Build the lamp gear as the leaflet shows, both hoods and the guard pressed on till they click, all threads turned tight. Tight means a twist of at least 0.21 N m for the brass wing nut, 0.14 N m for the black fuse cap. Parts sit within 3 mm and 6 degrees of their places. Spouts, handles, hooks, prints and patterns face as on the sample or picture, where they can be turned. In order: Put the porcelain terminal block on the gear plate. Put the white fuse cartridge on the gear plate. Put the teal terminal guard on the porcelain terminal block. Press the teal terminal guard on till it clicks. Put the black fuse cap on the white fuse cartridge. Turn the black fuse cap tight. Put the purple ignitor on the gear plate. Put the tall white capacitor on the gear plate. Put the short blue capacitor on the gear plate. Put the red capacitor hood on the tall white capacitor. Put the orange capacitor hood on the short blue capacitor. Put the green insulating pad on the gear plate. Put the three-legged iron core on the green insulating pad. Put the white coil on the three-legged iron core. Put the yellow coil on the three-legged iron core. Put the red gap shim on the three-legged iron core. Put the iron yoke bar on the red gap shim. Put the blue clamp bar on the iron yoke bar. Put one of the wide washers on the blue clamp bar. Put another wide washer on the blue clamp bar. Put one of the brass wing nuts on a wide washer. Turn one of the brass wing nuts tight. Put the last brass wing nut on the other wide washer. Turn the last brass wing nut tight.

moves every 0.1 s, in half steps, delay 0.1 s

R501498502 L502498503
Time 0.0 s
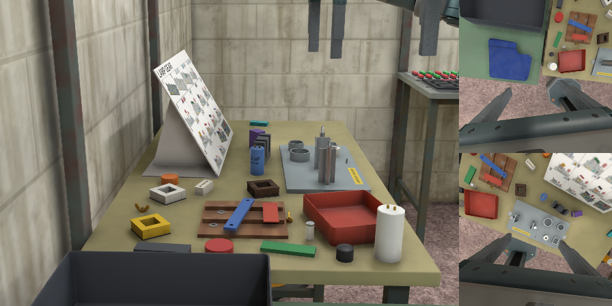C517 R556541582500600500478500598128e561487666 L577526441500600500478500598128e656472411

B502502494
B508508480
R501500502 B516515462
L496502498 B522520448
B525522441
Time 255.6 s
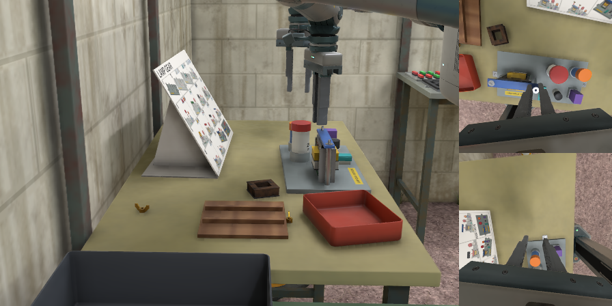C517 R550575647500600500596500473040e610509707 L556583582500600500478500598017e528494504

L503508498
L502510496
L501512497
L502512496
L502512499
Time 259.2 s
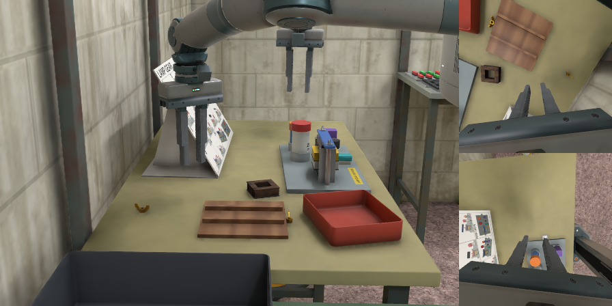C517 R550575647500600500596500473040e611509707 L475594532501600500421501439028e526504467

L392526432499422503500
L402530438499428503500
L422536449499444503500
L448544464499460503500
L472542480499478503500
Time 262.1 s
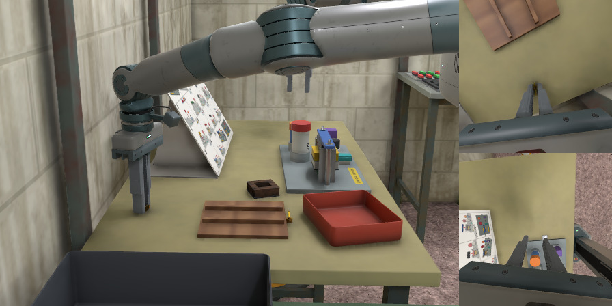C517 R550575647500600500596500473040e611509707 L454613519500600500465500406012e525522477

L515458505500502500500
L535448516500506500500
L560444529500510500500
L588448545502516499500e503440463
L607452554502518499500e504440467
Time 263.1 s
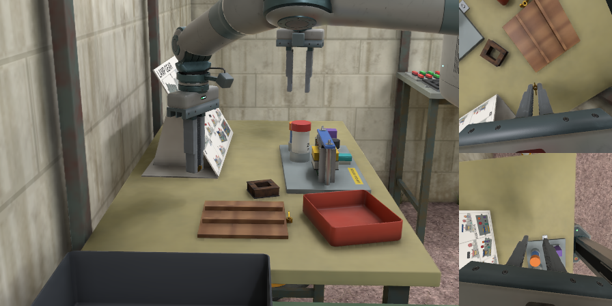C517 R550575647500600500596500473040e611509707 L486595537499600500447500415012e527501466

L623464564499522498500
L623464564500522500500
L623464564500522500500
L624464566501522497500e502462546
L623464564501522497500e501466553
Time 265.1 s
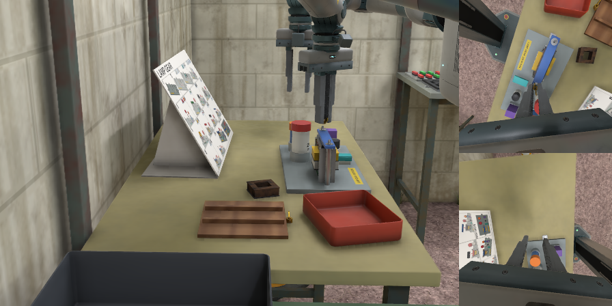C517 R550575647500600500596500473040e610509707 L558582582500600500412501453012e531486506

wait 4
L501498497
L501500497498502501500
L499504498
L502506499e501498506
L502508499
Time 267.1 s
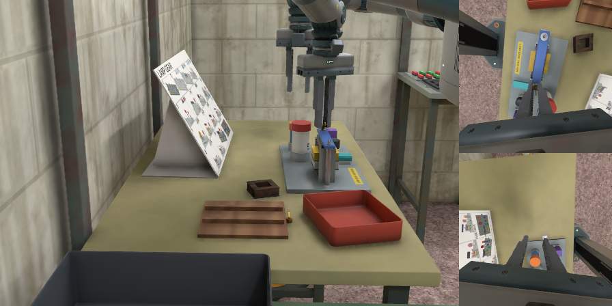C517 R550575647500600500596500473040e610509707 L558585582500600500400500493012e530489507

L501500497501644502500e495518496
L500500496501642502500
L498500497501608502500
L498500497498562501529
L499492498
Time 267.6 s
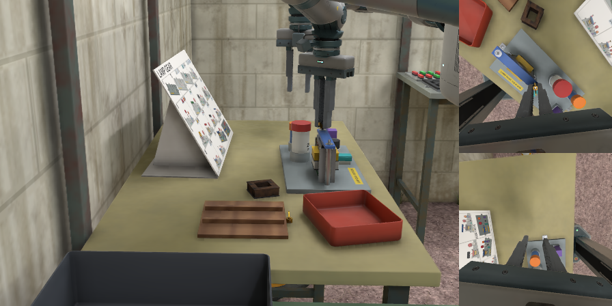C517 R550575647500600500596500473040e610509707 L558585582500600500429500571013e529492506

L499484498
L503482501
L501486502501498502500
L484494500500494500500
L461496498500488500500
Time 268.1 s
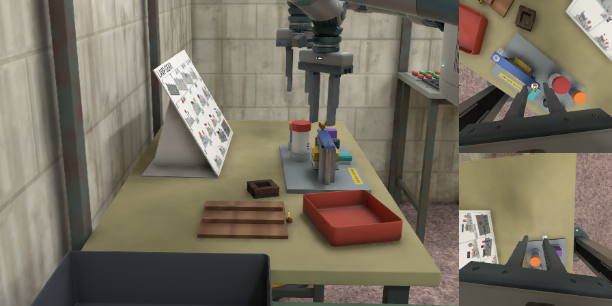C517 R550575647500600500596500473040e610509707 L557583583499600500431500572041e529491506

L448498494502484499500
L449500493502484499500
L463500504500482500500
L478498522501482502500
L500498539501482502500
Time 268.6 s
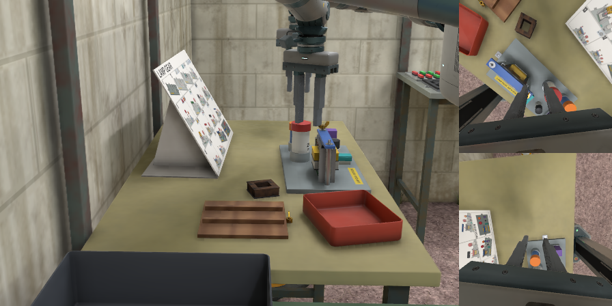C517 R550575647500600500596500473040e610509707 L548583582500600500423500564041e528492503

L517498548501484502500
L533498543501484502500
L542498535501482502500
L545498513501482502500
L540498490500482500500
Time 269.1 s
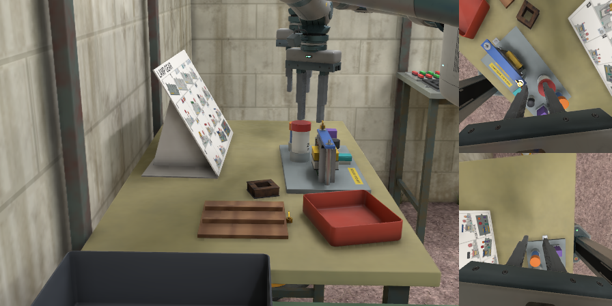C517 R550575647500600500596500473040e610509707 L553583591499600500415500553041e531492513

L530498468502484499500
L516498453502482499500e494486466
L498498443502482499500
L482498439499482498500
L467500445499484498500
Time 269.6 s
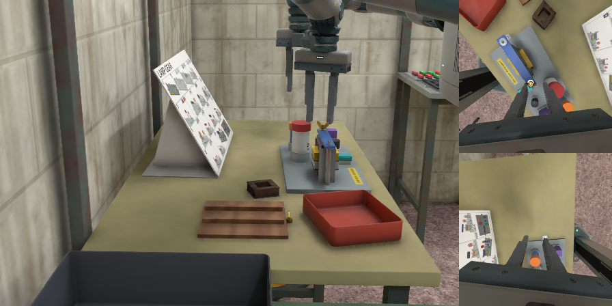C517 R550575647500600500596500473040e610509707 L556583583499600501409499542041e530489506

L457500460500484500500
L458500485500482500500
L465498507498482501500
L475498529498482501500
L489498544498484501500
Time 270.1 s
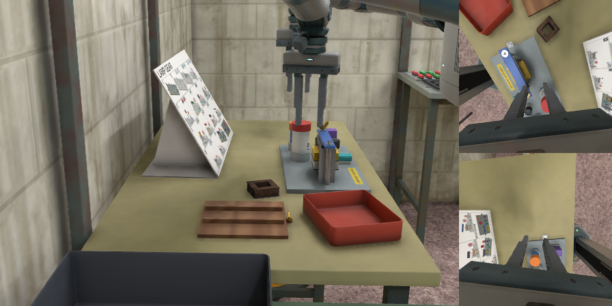C517 R550575647500600500596500473040e610509707 L548583580500600500405500531041e529490500

L507498550501484502500
L521498550501482502500
L534498538503482501500
L540498520500482500500
L540498492502484499500
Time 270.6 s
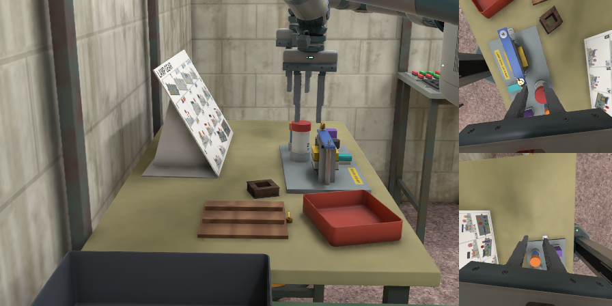C517 R550575647500600500596500473040e610509707 L550583589500600500402500519041e530490510

L534498470500484500500
L518498449502484499500
L506498436500484500500
L507498449500488500500
L516500472
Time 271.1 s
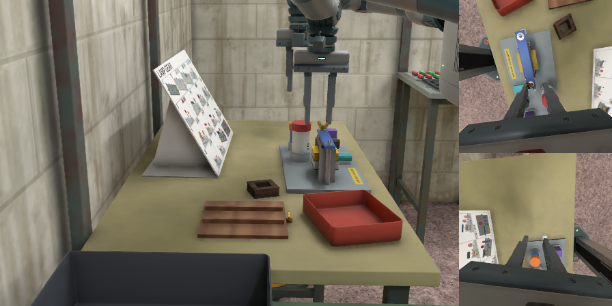C517 R550575647500600500596500473040e610509707 L555583582500600500400500507041e530489506

L522500498500496500500
R503498501 L519500512
L511498514
hold
hold
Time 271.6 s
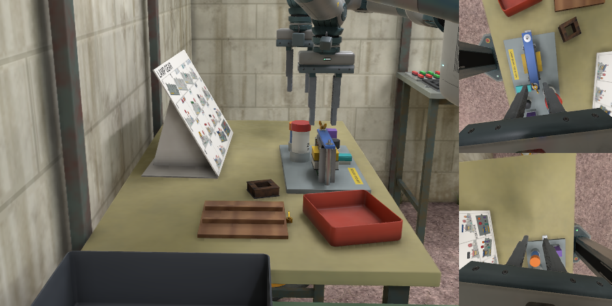C517 R550575647500600500596500473040e610509707 L558583582499600500400499505041e530488506

hold
hold
hold
L500498500500498500500
L496498498500496500500
L482498483500492500500e498496485
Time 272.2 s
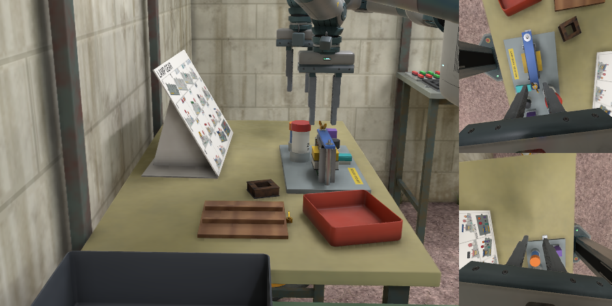C517 R550575647500600500596500473040e610509707 L558583582500600500400500505041e530488507

L470498466500488500500
L464498456500486500500
L466500460500484500500
L469500479500482500500
L467498503501482502500
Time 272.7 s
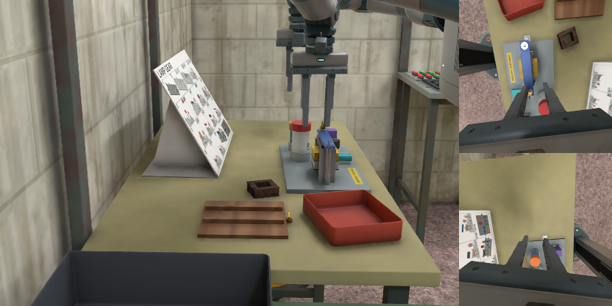C517 R550575647500600500596500473040e610509707 L552583576500600500400500495041e529487499

L474498530501482502500
L482498548499482503500
L498498555500484500500
L510498552500484500500
L525500534500482500500
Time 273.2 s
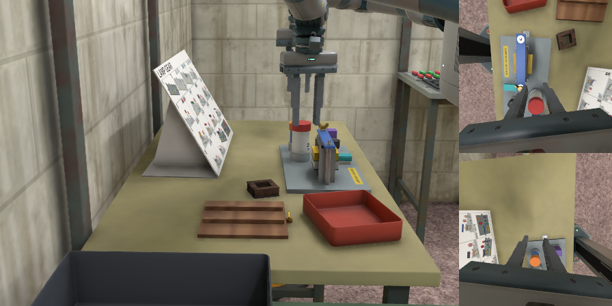C517 R550575647500600500596500473040e610509707 L547583583500600500401500483041e530489506

L536498513501482502500
L540498490501482502500
L544498471503484501500
L535498453502484499500
L524498439500482500500e494486459
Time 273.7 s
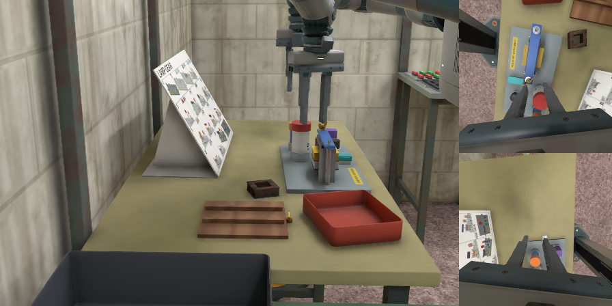C517 R550575647500600500596500473040e610509707 L553583585499600500404499472041e531487508

L508498437499482498500e494486455
L494498443500482500500
L477500462500484500500
L468500482500484500500
L461500505499484498500
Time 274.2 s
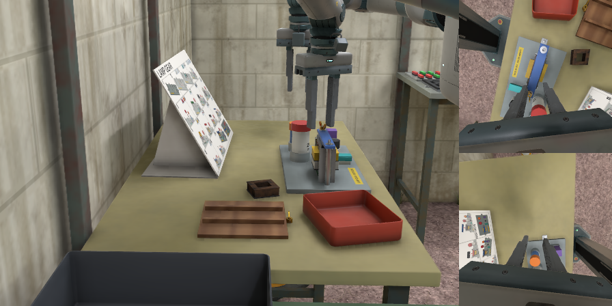C517 R551575647500600500596500473040e610508707 L554583574499600501409500459041e530484498

L462498525500482500500
L469498542498482501500
L482498551499482503500
L501498548501482502500
L520498537501482502500
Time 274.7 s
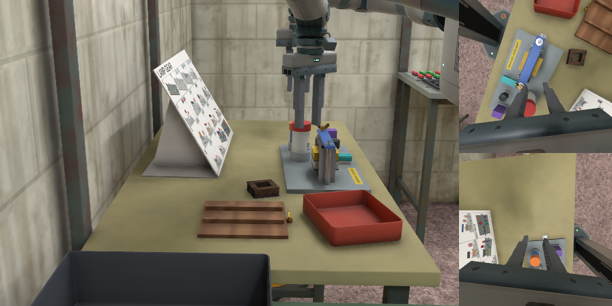C517 R550575647500600500596500473040e610509707 L547583579500600499414500449041e530486502

L535498516503482501500
L545498497503484501500
L548498471500484500500
L545498454500486500500
L538498470
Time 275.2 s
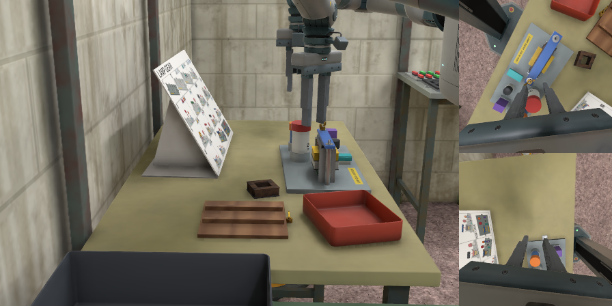C517 R550575647500600500596500473040e610508707 L553584583499600500421499438041e531485507

L528500492500494500500
L514506515
L502512520
L497510514
L499506505
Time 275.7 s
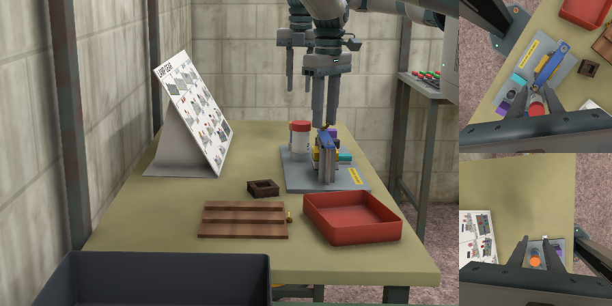C517 R550575647500600500596500473040e610508707 L558584581499600500424499435041e532484508

L502500499
hold
hold
hold
L502498499500534500466e499502498
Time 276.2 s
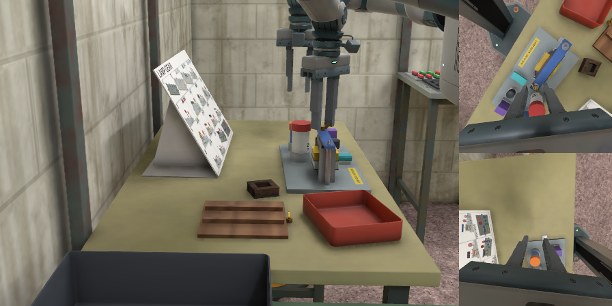C517 R550575647500600500596500473040e610508707 L558585582499600500424499435041e531485509

L502498499500570500500
L501498497500596500500
L503498498499604498500
L502498499500602500500
L502498499500594500500
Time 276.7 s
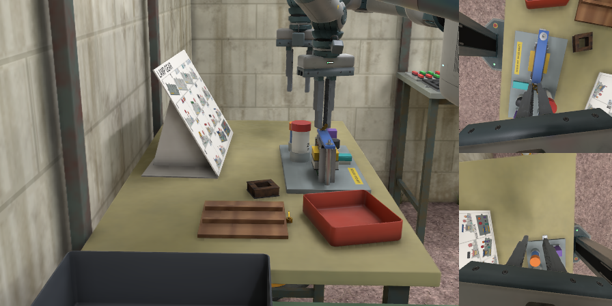C517 R550575647500600500596500473040e610509707 L558585582500600500402500482011e531487508

L501498497500590500500
L501498497500584500500e497512499
L501498497500560500500
hold
hold
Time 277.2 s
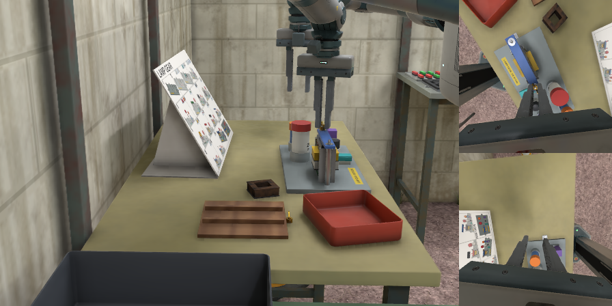C517 R550575647500600500596500473040e610509707 L558585582500600500407500537011e530490507

hold
hold
L501498497499504503515
L501494497
L501480497
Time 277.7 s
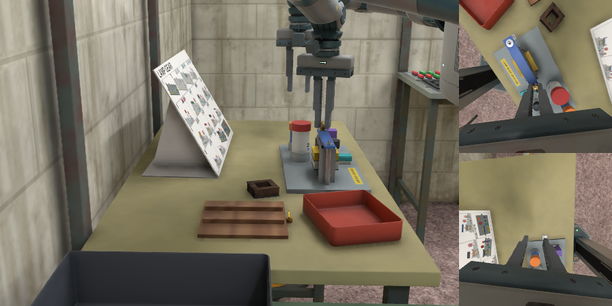C517 R550575647500600500596500473040e610509707 L558585582500600500408500540026e530490507

L502464496
L499454487500500500500
L493454474500496500500
L484470447500490500500
L473490420500486500491
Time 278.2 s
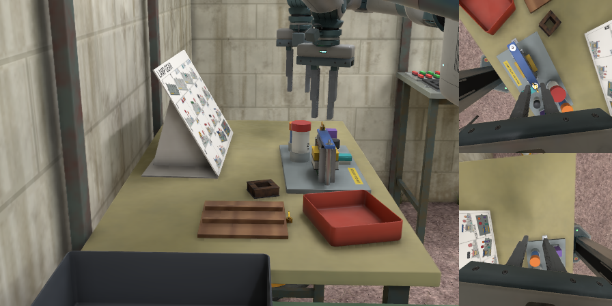C517 R550575647500600500596500473040e610509707 L556578579499600500408500538026e530485502

L462508394500480500500
L456518377500478500500e490504378
L454524369500476500500e495508368
L453528367500476500500e501514366
L456534368500476500500e507522368
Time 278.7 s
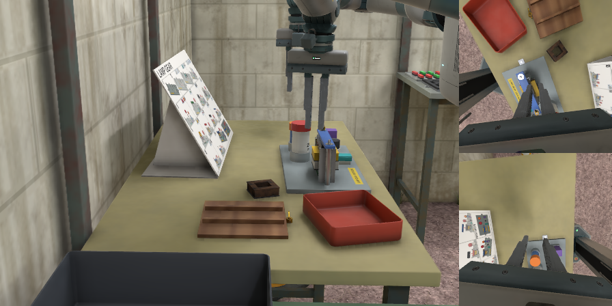C517 R550575647500600500596500473040e610509707 L548581557499600500403499525017e528485482

L455536366500476500500e514526368
L456538368500476500500e521526364
L456538368500476500500e528528369
L456542368500476500500e535532372
L455546371498476501500e538534384
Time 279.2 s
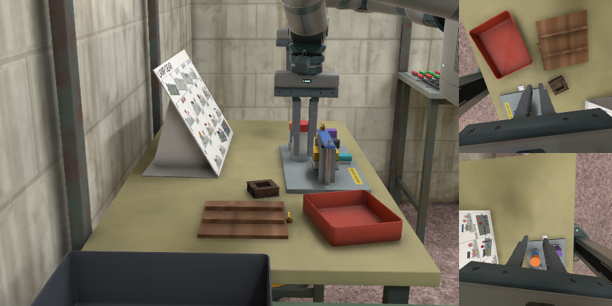C517 R550575647500600500596500473040e611509707 L538589530500600501400500508017e532490453

L459548378498478501500e540536392
L463548392498480501500e538536407
L473552416500484500500e530538433
L482556443500488500500
L491550470
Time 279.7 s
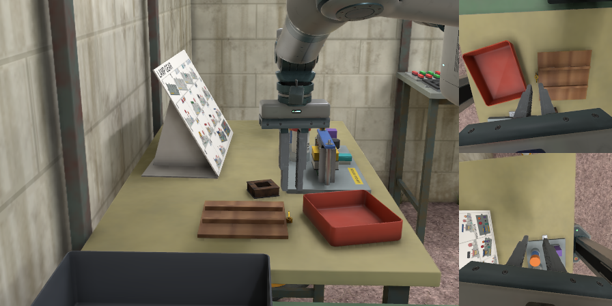C517 R550575647500600500596500473040e611509707 L530601506500600501400500493017e541499429

L497536488
L500520496
hold
L502502499
hold
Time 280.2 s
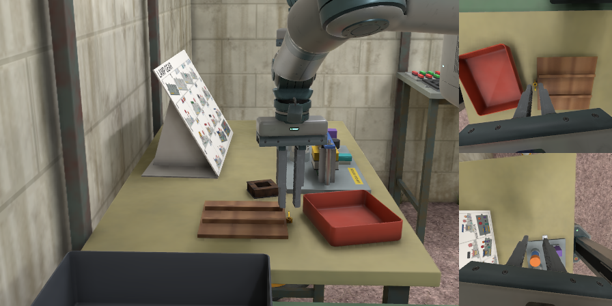C517 R550575647500600500596500473040e611509707 L529605505500600500400500491017e541502428

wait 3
L502500499500504500500
L503504498500510500500
L503508498500516500500
L503512498500518500500
L502518496498516501500
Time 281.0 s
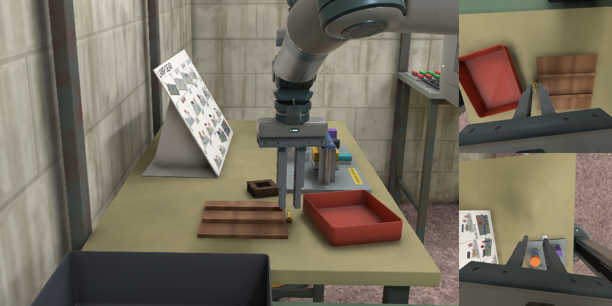C517 R550575647500600500596500473040e611509707 L529607505500600500400500497017e540503429

L502522496498512501500
L502522496500508500500
L503518498
hold
L502504499500500500500
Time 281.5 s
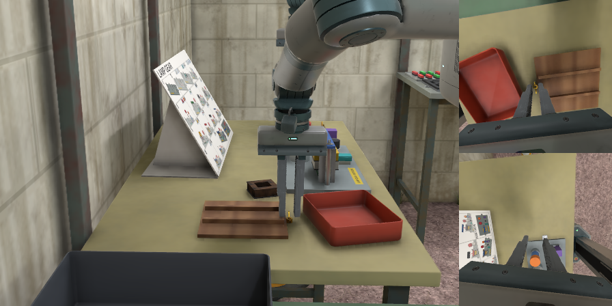C517 R550575647500600500596500473040e611509707 L530611505500600500400500504017e540506429

hold
L502500499500500500483
hold
hold
hold
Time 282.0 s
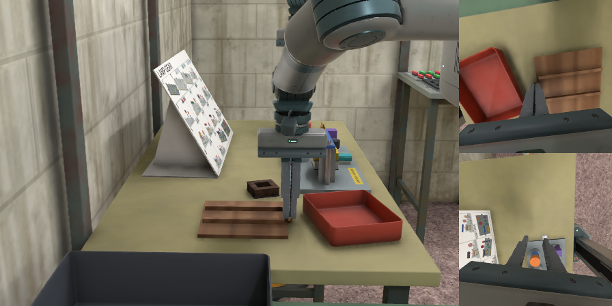C517 R550575647500600500596500473040e611509707 L530611505500600500400500504002e540506429

hold
hold
L502484499
L503468501500498500500e501474502
L508444509500494500500
L517428520500486500500
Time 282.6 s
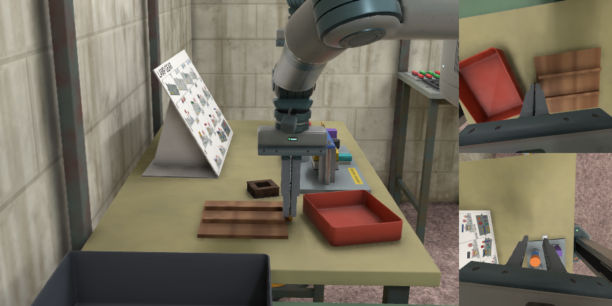C517 R550575647500600500596500473040e611509707 L529609505500600500400500504002e540504429

L530420545500478500500
L543420568500472500500
L553428585500470500500e470452579
L558436593500470500500
L562442598500470500500
